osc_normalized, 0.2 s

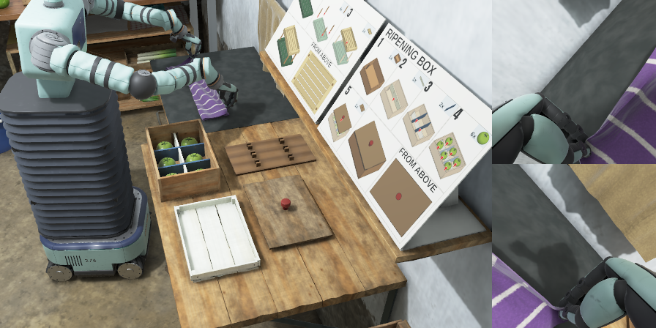R 629 -56 54, 0 0 -100, 97 23 0, 0, tips 12 30 104, 17 36 103, 4 35 104. L 485 343 55, 0 0 -100, -97 -24 0, 0, tips 13 -27 103, 18 -37 104, 4 -36 104. Base. Camera 623 -1765 1149, 3 78 -63, 100 -4 0

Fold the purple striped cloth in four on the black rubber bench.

[-0.088, -0.037, 0.139, 0.000, 0.000, 0.000, 1.00, 0.000, 0.000, 0.000, 0.000, 0.000, 0.000, 0.000, 0.000, 0.000, -0.033, -0.010, 0.160, 0.000, 0.000, 0.000, 1.00, 0.000, 0.000, 0.000, 0.000, 0.000, 0.000, 0.000, 0.000, 0.000, 0.000, 0.000, 0.000]
